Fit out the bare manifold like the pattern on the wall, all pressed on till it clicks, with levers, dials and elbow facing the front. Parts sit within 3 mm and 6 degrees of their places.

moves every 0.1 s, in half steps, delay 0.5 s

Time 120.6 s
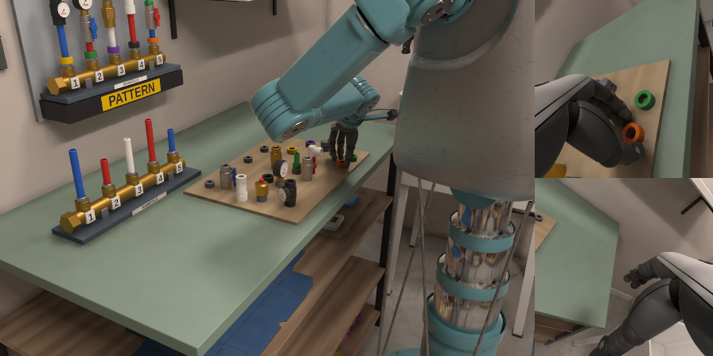C525 R606566595500600500436500577096t515488623i521606624m504606625e673568569 L548625548500600500527500404034t515478624i521429625m504428625e508567467

Lm500504500
Lm500504500
Li500499500m500505500
Lt501496499i500503499m501500500
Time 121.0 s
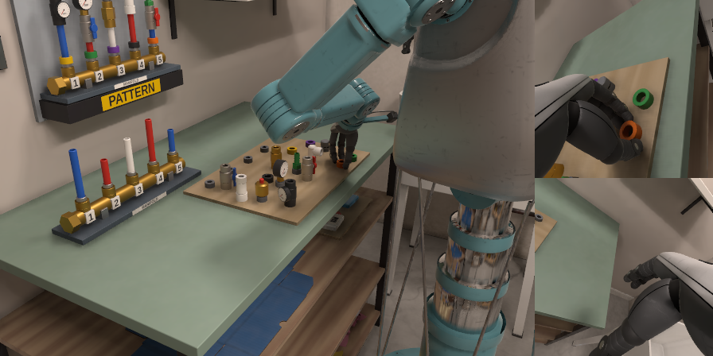C525 R606566595500600500436500577096t515488623i521606624m504606625e673568569 L548625548500600500527500404025t515473624i521434626m504433625e508567467

Lt501491499i500506499
L500498500t500493499i500504499e495494504
L500482500m500501499
L494462501t500494499i499505499m500503499
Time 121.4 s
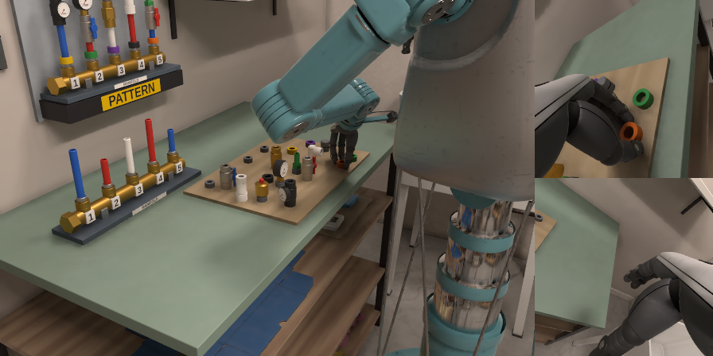C525 R606566595500600500436500577096t515488623i521606624m504606625e673568569 L548625548500600500527500404025t515476624i521435626m504438625e508567467

L472434498500496500500t500493499
L444416493500494500500
L411422489500492500500t501491498i500506498m500503499e443446469
L385440486500490500500t501490498i500507498m500504499e441440455
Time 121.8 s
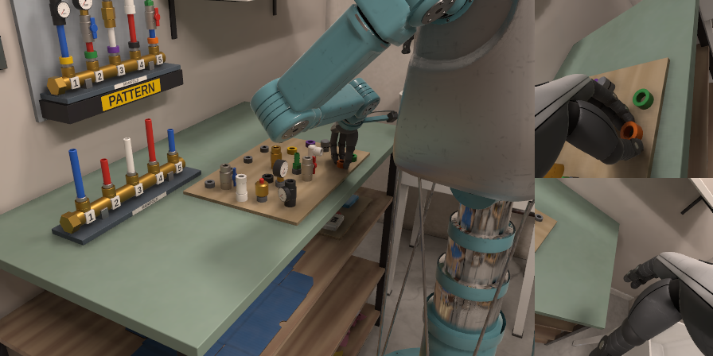C525 R606566595500600500436500577096t515488623i521606624m504606625e673568569 L548624547500600500526500404022t515474624i522436625m504436625e507566468

L370456486500488500500t501491498i500506498m500503499e448444445
L364466484499486498500t501492498e456448443
L363470485500486500500e465450448
L363470485500486500500
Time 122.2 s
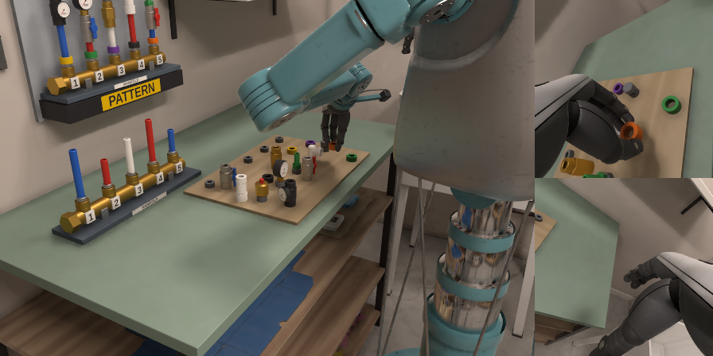C525 R606566595500600500436500577096t515488623i521606624m504606625e673568568 L537609546500600500530500405022t515474624i521437626m504437625e499558465

L364472482500484500500t501490498
L364472482500484500500t501489497i499507498m500503498
L363472485499486503500t501488497m500504498
L363472485499486503500
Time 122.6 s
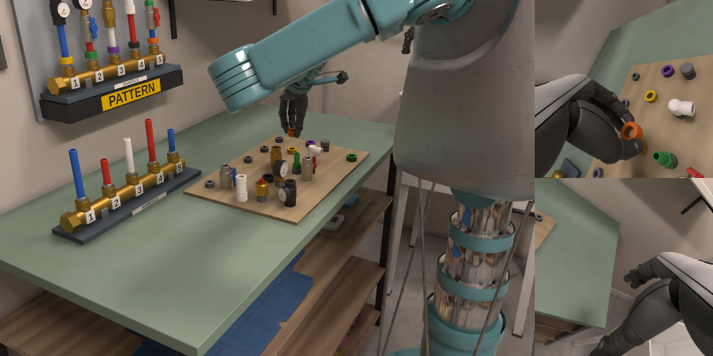C525 R606566595500600500436500577096t515488623i521606624m504606625e673568569 L509601543500600500539500408021t515474624i521437625m504437625e489547453

L364474484500488500500i500508498
L366476483500488500500
L378486485501490502500e493480514
L397500489501494502500
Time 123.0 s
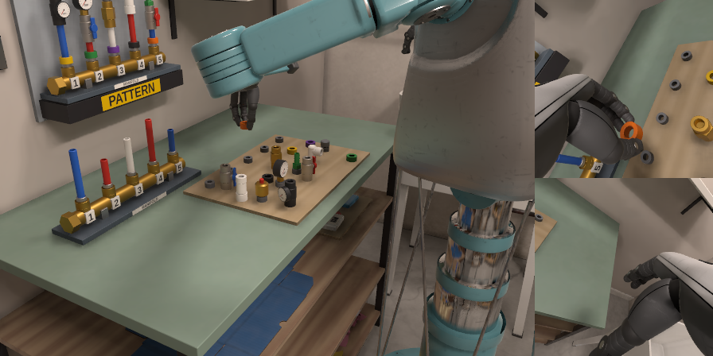C525 R606566595500600500436500577096t515488623i521606624m504606625e673568568 L480595540500600500549500413021t515473624i521437625m504437625e486539446

L432514492501496502500
L465522496
L488516499
L497506499t500492498i499505498m500502499
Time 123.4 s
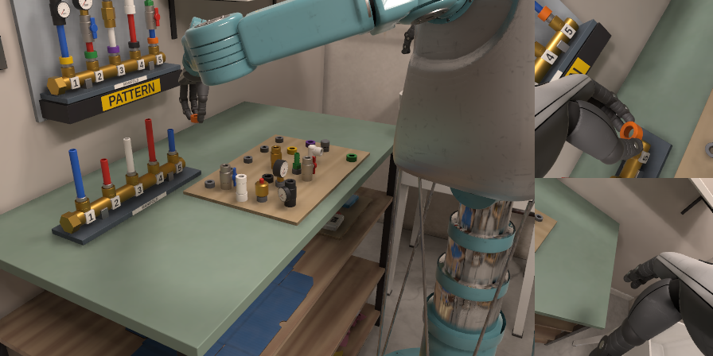C525 R606566595500600500436500577096t515488623i521606624m504606625e673568568 L452590536500600500556500417021t515473624i522437625m504437625e484534446

hold
hold
L499504498503500496500
L498508496505500496500
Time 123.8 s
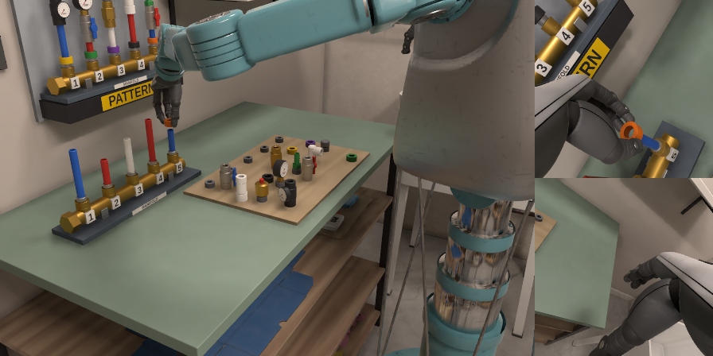C525 R606566595500600500436500577096t515488623i521606624m504606625e673568568 L442593535500600500557500418021t515473624i522437625m504437625e484535449

L498512496
L502518499
L503528501
L501540502499500498500
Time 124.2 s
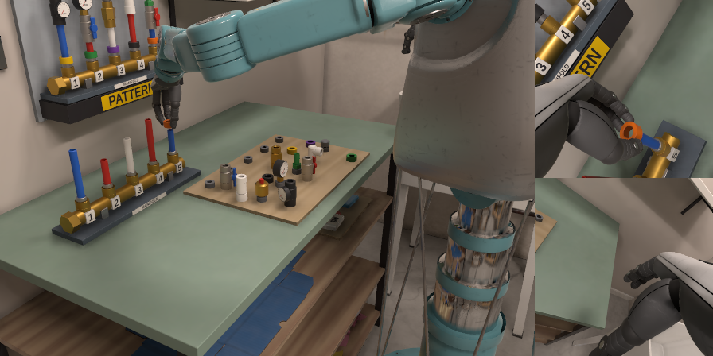C525 R606566595500600500436500577096t515488623i521606624m504606625e673568568 L442593535501600501557500418021t515473624i521437625m504437625e484535449

L500550500
L500550500
L500538500
L500524500
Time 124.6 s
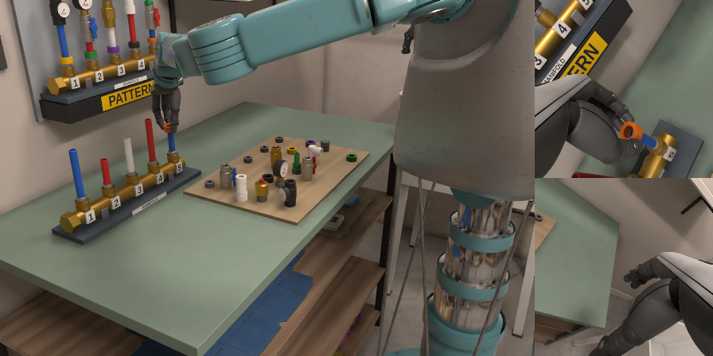C525 R606566595500600500436500577096t515488623i521606624m504606625e673568568 L442597535502600502557501418021t515473624i521437625m504437625e485537449

L500512500
hold
hold
hold
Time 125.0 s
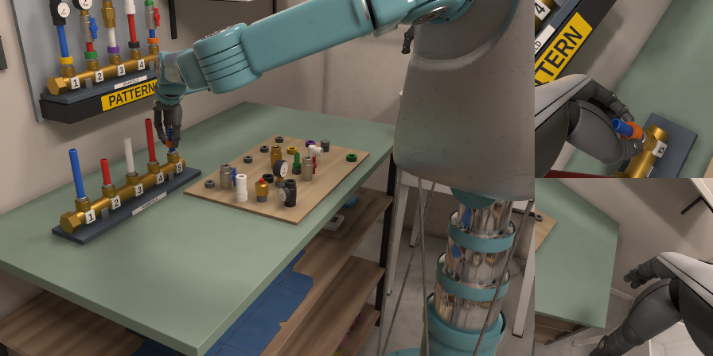C525 R606566595500600500436500577096t515488623i521606624m504606625e673568568 L442607535502600502557500418021t515473624i521437625m504437625e487541452

Lt500496500i500503500m500501500
Lt501500500i500501500m500501500
Lt500501500i500499500m500499500
Lt500501500i500498500m500498500
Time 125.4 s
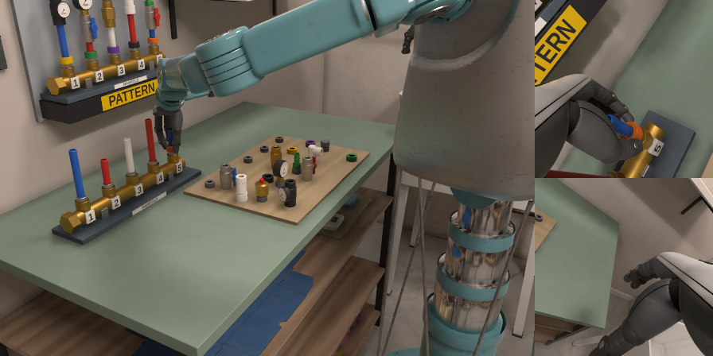C525 R606566595500600500436500577096t515488623i521606624m504606625e673568568 L442609535502600502557500418021t515473624i521437625m504437625e487541452

Lt500502500i500497500m500497500
Lt500503500i500497500m500497500
Lt500504500i500494500m500493500
Li500494500
Lm500495500
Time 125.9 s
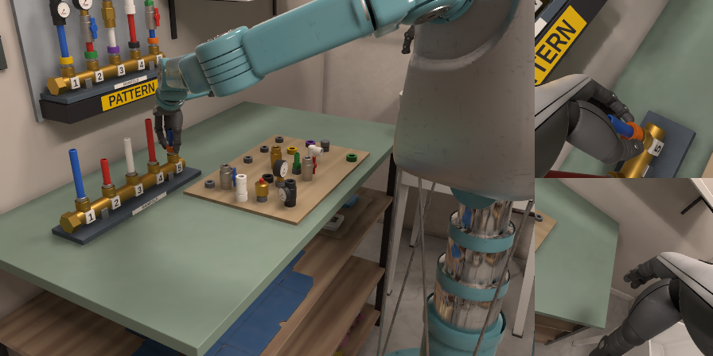C525 R606566595500600500436500577096t515488623i521606624m504606625e673568568 L442608535502600502557500418024t515475624i521436625m504436625e487541452

hold
L500492500
L500474500
L505446497500502500500
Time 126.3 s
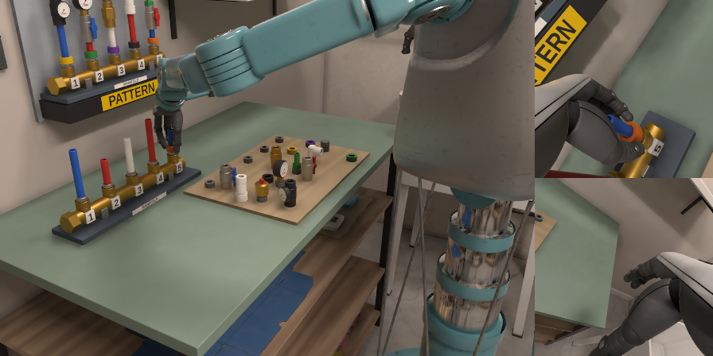C525 R606566595500600500436500577096t515488623i521606624m504606625e673568568 L442608535502600502557500418033t515478624i521430625m504430625e487541452

L516416497500510500500
L549422492500524500500e486462456
L595462486500542500500e493474443
L626506481498556501500
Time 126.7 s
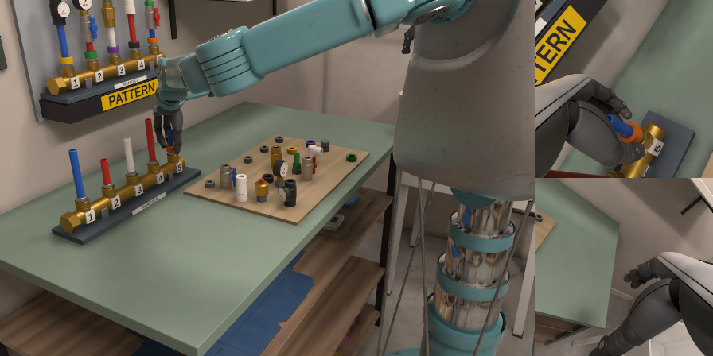C525 R606566595500600500436500577096t515488623i521606624m504606625e673568568 L442607535502600502557500418037t515479624i521427625m504427625e487541451

L636530480498566501500
L636542480498570501500
L635546481500570500500
L626546481500564500500
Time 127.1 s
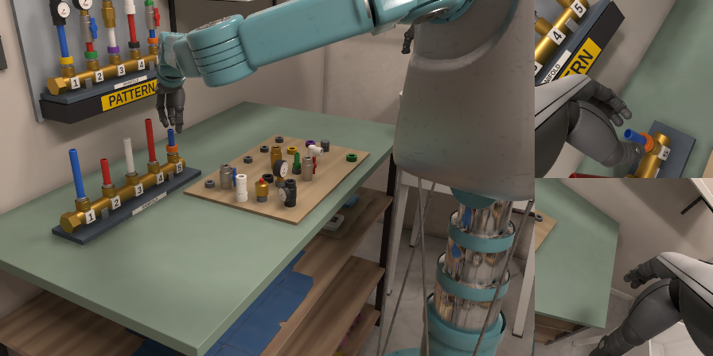C525 R606566595500600500436500577096t515488623i521606624m504606625e673568568 L450593534502600502547501412037t515479624i521427625m504427625e484534442

L613546482500552500500
L587540488500536500500
L554532492500520500500
L525520497500508500500
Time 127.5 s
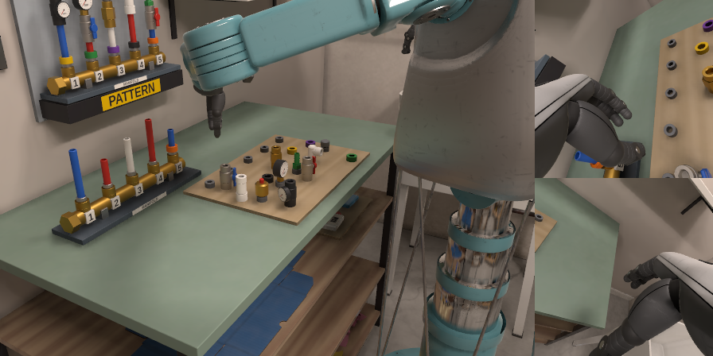C525 R606566595500600500436500577096t515488623i521606624m504606625e673568568 L477599529500600500502500400037t515479624i521427625m504427625e486536435

L509510500
hold
hold
hold
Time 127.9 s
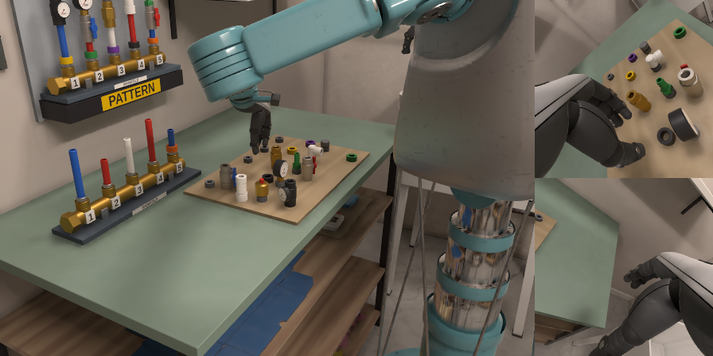C525 R606566595500600500436500577096t515488623i521606624m504606625e673568568 L498607526500600500469500405037t515479624i521427625m504427625e487540435

L500522500499502498500
L501544497e502512510
L501562497
L500566500
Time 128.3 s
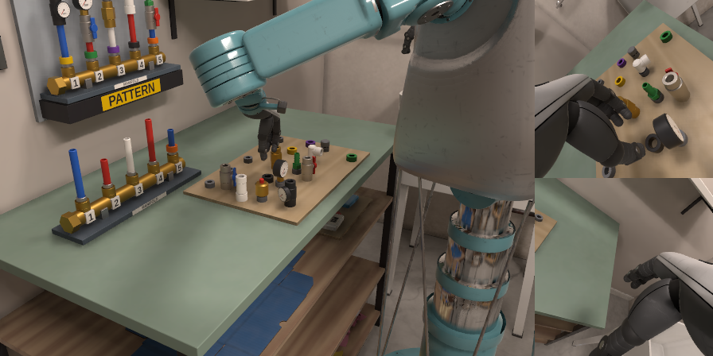C525 R606566595500600500436500577096t515488623i521606624m504606625e673568568 L500609526499600500467500406037t515479624i521427625m504427625e487541435

L500554500
L500534500t500496500i500503500m500502500
L500516500t500494500i500505500m500504500
Lt500494500i500505500m500504500
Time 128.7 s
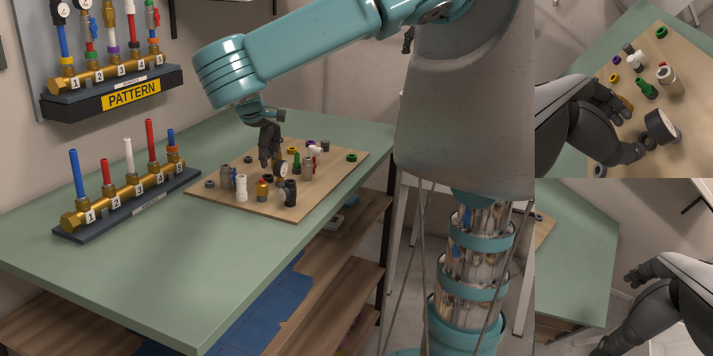C525 R606566595500600500436500577096t515488623i521606624m504606625e673568569 L501617526500600500466500406037t515479624i521427625m504427625e488543437

Lt500495500i500506500m500504500
Lt500495500i500506500m500504500
Lt500495500i500506500m500504501
Lt500499500i500501500m500504501
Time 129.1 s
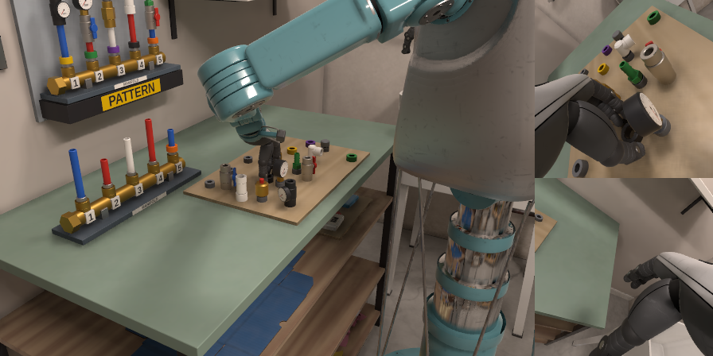C525 R606566595500600500436500577096t515488623i521606624m504606625e672568569 L501625526500600500466500406032t515476624i521430626m504429625e490547439

Lm500505500
Lm500506499
Lt500495499i500504499m500501499
Lt501489498i500507499m501502499
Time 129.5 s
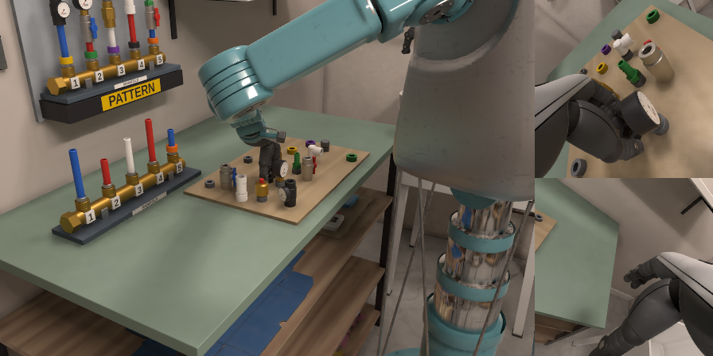C525 R606566595500600500436500577096t515488623i521606624m504606625e673568569 L501625526500600500466500406024t515474625i521436626m504434625e490547439

Lt501485496i499508497m501503498
L500498500t501484496i499508497m500504498
L498486501
L489468501500496500500t501487497
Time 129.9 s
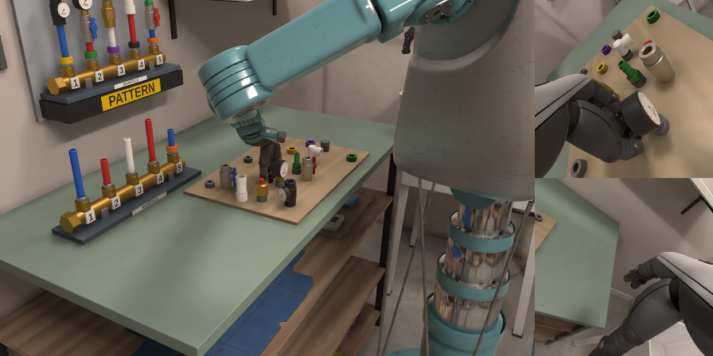C525 R606566595500600500436500577096t515488623i521606624m504606625e673568569 L501625526500600500466500406023t515475625i521436626m504437626e490547439

L463446497500486500500
L438428494500474500500
L413422493500464500500
L397422493500458500500
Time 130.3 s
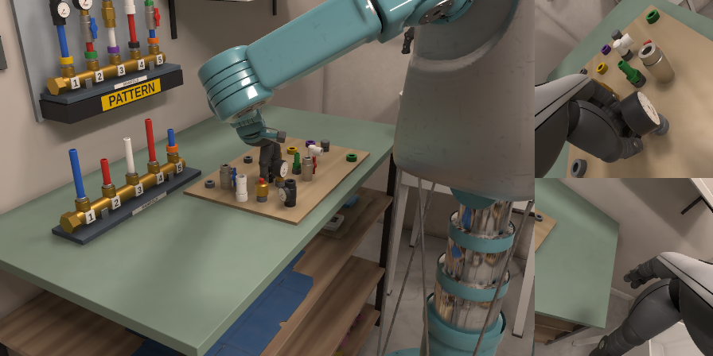C525 R606566595500600500436500577096t515488623i521606624m504606625e672568569 L501624526500600500466500406021t515472625i521437625m504437625e489547439

L389426490500452500500
L387428489500448500500
L387430489500446500500e492466493
L387428491500446500500e492468502
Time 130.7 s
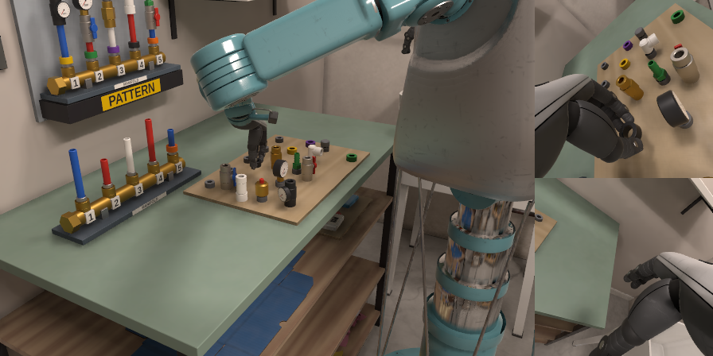C525 R606566595500600500436500577096t515488623i521606624m504606625e672568569 L489611525500600500483500402021t515473625i521437625m504437625e487540434

L389430490500450500500e492476511
L389436490500454500500e492482517
L398448490498464501500e492484526
L413464493498474501500
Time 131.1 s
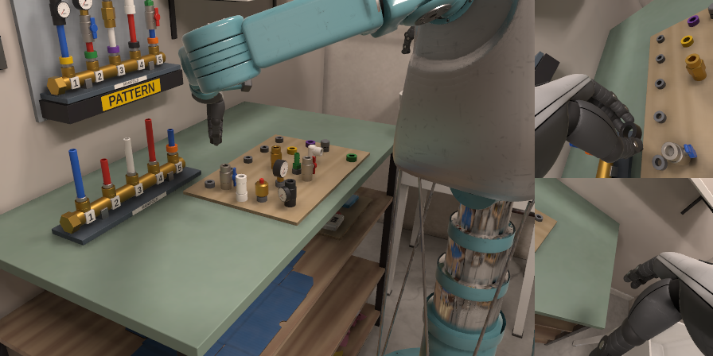C525 R606566595500600500436500577096t515488623i521606624m504606625e673568569 L465595523501600500520500402021t515473625i521437625m504437625e485532430

L442490494501484502500
L471510498501492502500
L488512499499496503500
L497506499
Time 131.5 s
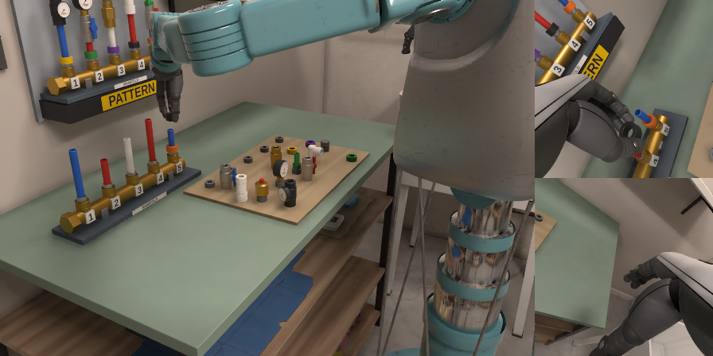C525 R606566595500600500436500577096t515488623i521606624m504606625e673568568 L442582520501600500551499414021t515473625i521437625m504437625e484528434

hold
hold
L501504502502500499500
L503510501t500486496i500509498m501504499
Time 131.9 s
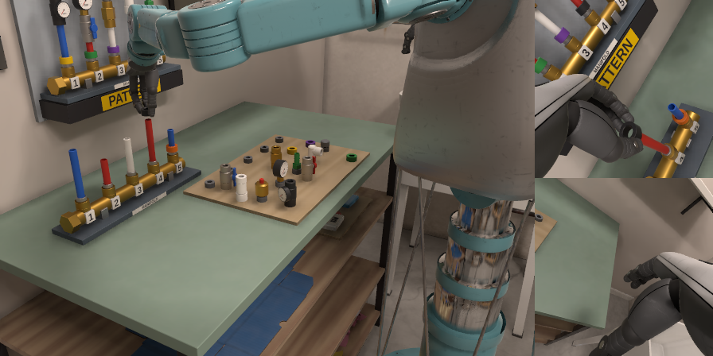C525 R606566595500600500436500577096t515488623i521606624m504606625e673568568 L433581520501600500558500418021t515473625i521437625m504437625e483528438

L503514501
L502520499
L500532500
L500546500
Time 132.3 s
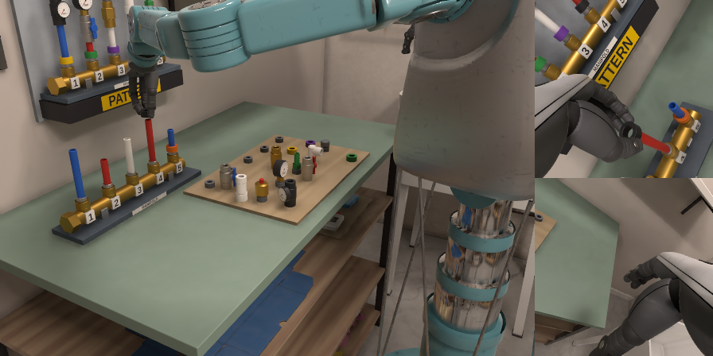C525 R606566595500600500436500577096t515488623i521606624m504606625e673568568 L434582520501600500558500418021t515473625i521437625m504437625e483528437

L499566503494500496500
L497580504489500492500
L499578503489500492500
L499566503493500494500
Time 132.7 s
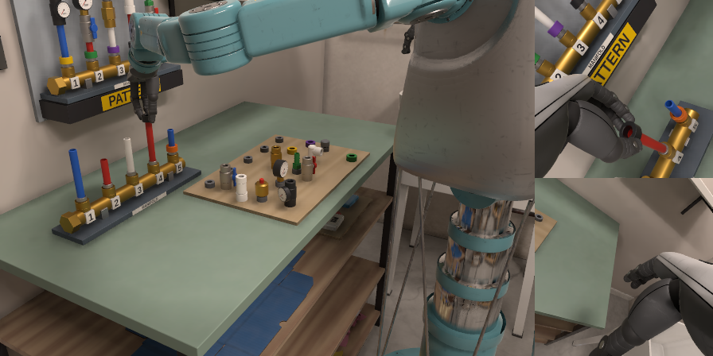C525 R606566595500600500436500577096t515488623i521606624m504606625e673568568 L434586520501600501558500418021t514472624i522437626m504436626e484530438

L501546502495500498500
L500528500
L500514500t503487496
hold
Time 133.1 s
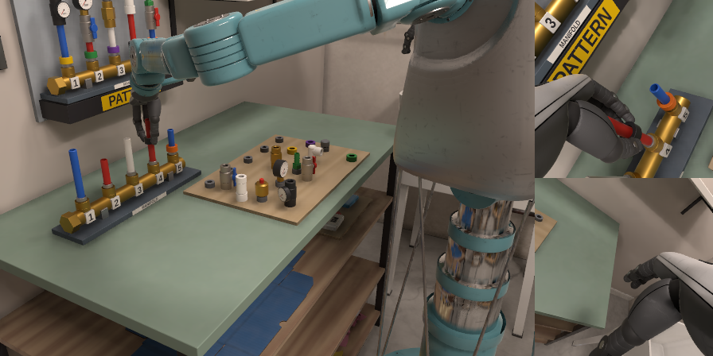C525 R606566595500600500436500577096t515488623i521606624m504606625e673568568 L434602520505600495558493419021t514472624i522437626m504436626e485536445

hold
hold
Lt501493499i499504499m500502499
Lt500499500i500499500m500499500
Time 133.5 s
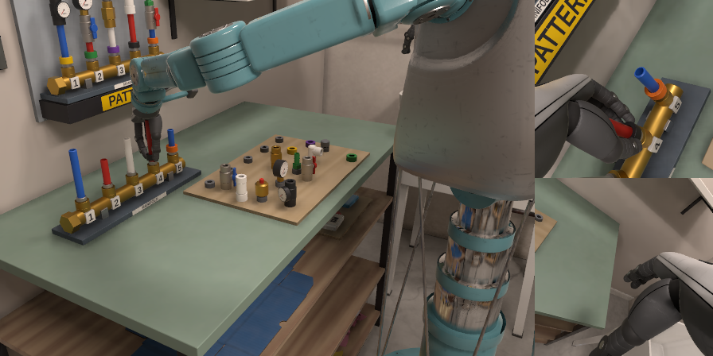C525 R606566595500600500436500577096t515488623i521606624m504606625e673568568 L434608520506600493557490419021t514473624i522437626m504437626e486539448

Lt500501500
Lt500501500i500498500m500498500
Lt500502500i500498500m500498500
Lt500502500i500497500m500497500
Lt501506500i500492500m500492500
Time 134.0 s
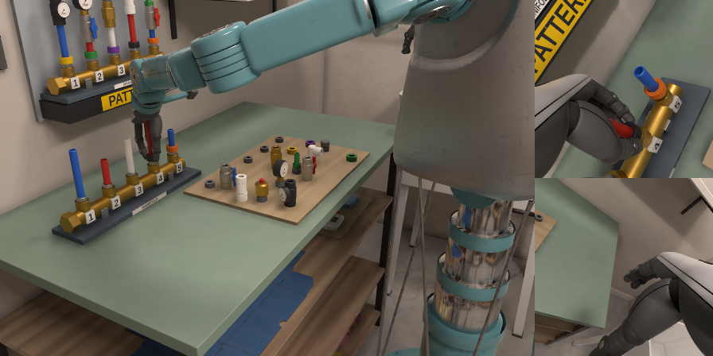C525 R606566595500600500436500577096t515488623i521606624m504606625e673568568 L434608520506600493557491419022t514473624i521437626m504437625e486539448

Lt501504500m500493500
hold
Lm500499500
hold
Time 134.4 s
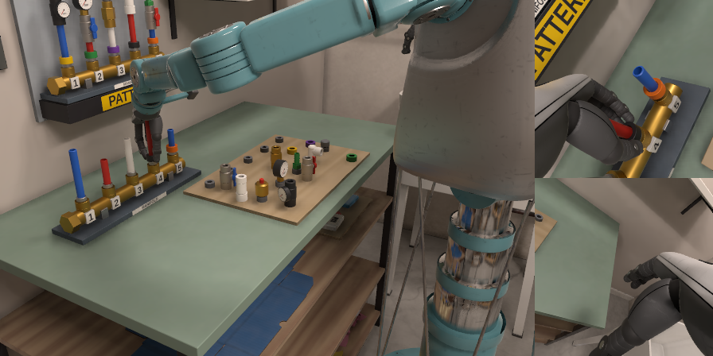C525 R606566595500600500436500577096t515488623i521606624m504606625e673568568 L434609520506600493557490419026t514475624i522435626m504434626e486539448

hold
L500492500
L500476500
L498448501
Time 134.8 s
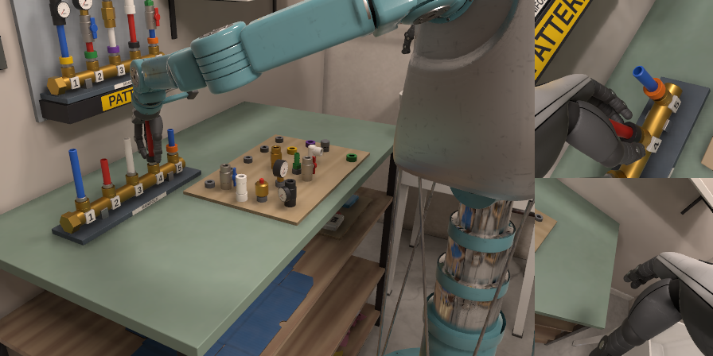C525 R606566595500600500436500577096t515488623i521606624m504606625e673568568 L434608520506600492557490419038t515480624i522427626m504427626e486539448

L500416500e485460478
L511400508500502500500e488454475
L529402519500504500500e490458483
L557430537502506499500
L585476555503510501500
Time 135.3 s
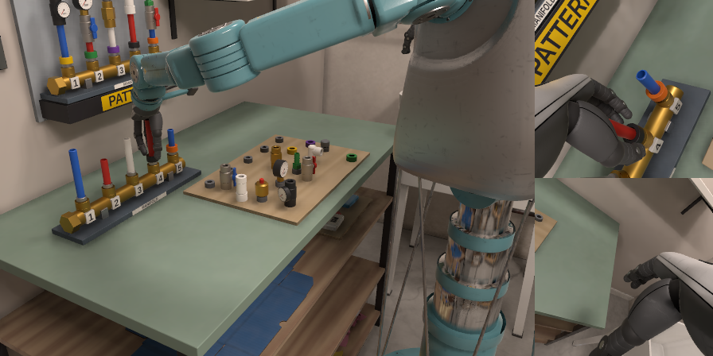C525 R606566595500600500436500577096t515488623i521606624m504606625e673568568 L434603520506600493557490419038t515480624i522427626m504427626e485537447

L605514568503514501500
L611528572503516501500
L610532570503518501500
L608532571503520501500
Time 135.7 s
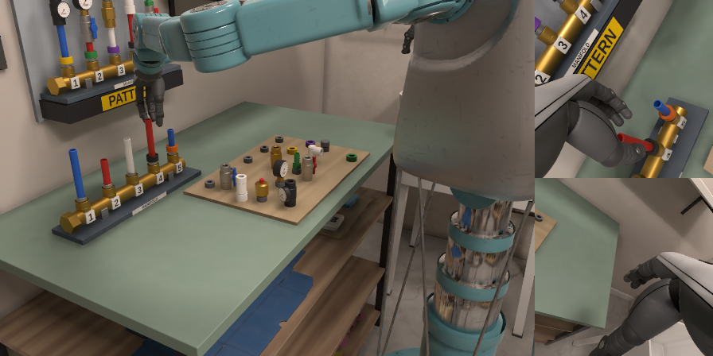C525 R606566595500600500436500577096t515488623i521606624m504606625e673568569 L440584524506600493555491417038t515480624i522427626m504427626e483529443

L608534571503520501500e511524552
L608534571503520501500e514524558
L608532571504520500500e520528561
L608534571504520500500e526530565
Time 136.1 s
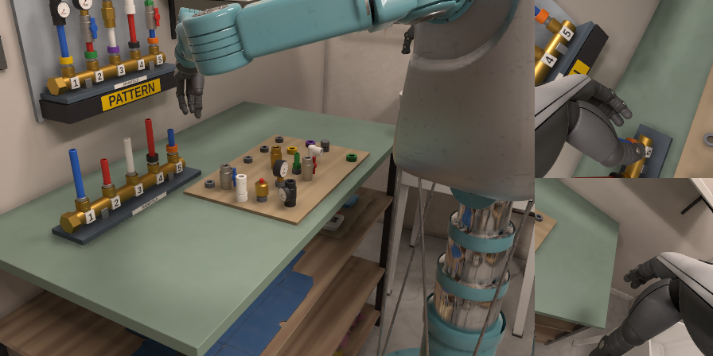C525 R606566595500600500436500577096t515488623i521606624m504606625e673568569 L462588539503600494546493411038t515480624i522427626m504427626e484533448

L608532571504520503500
L608534571504520503500
L608534571504518500500
L607532569504516500500
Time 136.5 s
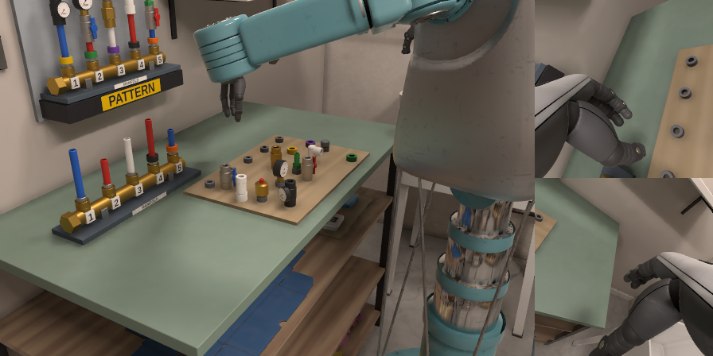C525 R606566595500600500436500577096t515488623i521606624m504606625e672568569 L485596554502600496532495405038t515480624i522427626m504427626e487539460

L600530563503514501500
L589526558503512501500e552514564
L568520545502508499500e544506550
L543512531502504499500
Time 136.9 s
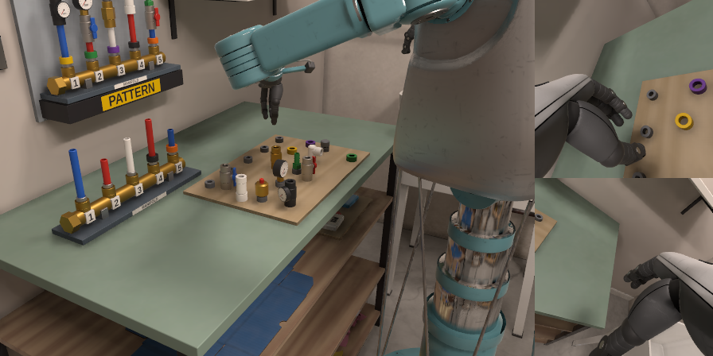C525 R606566595500600500436500577096t515488623i521606624m504606625e673568569 L508603569500600498519498402038t515480624i522427626m504427626e495545475

L523508516
hold
hold
hold
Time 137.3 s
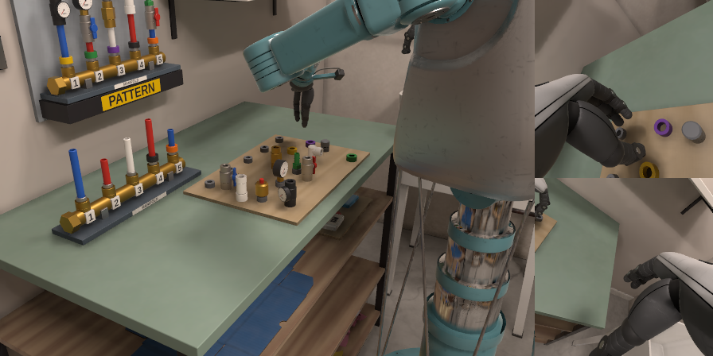C525 R606566595500600500436500577096t515488623i521606624m504606625e673568568 L527608581500600500510499401038t515480624i522427626m504427626e506549489

L500520500
L502544499
L502562499
L500566500
L500554500
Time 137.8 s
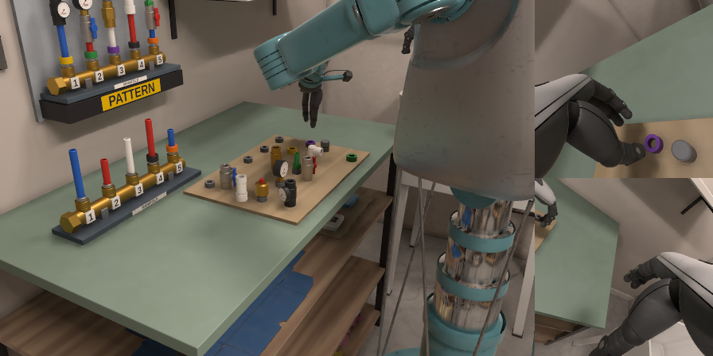C525 R606566595500600500436500577096t515488623i521606624m504606625e673568568 L530609583500600500509500400038t515480624i522427626m504427626e508550491

L500534500t500497500i499505500m500503500
L498516501t500494500i499507500m500506500
Li500507500
Lt500495500i500507500m500506500
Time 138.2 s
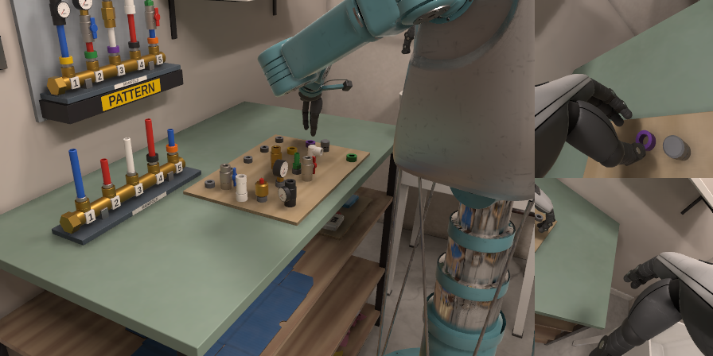C525 R606566595500600500436500577096t515488623i521606624m504606625e673568568 L530619583500600500509500400038t515480624i522427626m504427626e513554491

Lt500496500i500507500m500506500
Lt500501500i500502500m500506500
Li500501499m500506500
Lt500494499i500506498m500501499
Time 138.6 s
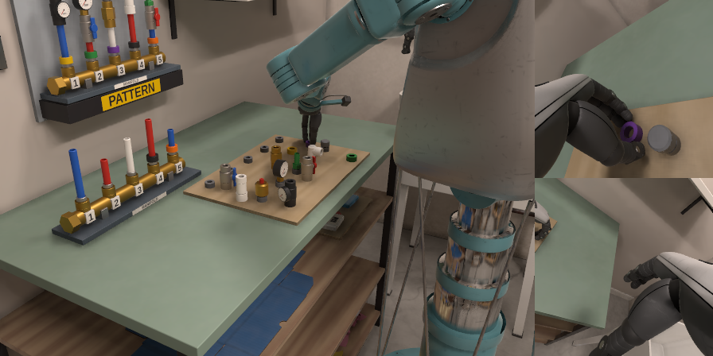C525 R606566595500600500436500577096t515488623i521606624m504606625e673568568 L530625583500600500509500400029t515476624i521432626m504431626e515556492

Lt501488498i500509498m500500499
Lt501487497
L499498498t501489497m500502499
L496484497t501490498
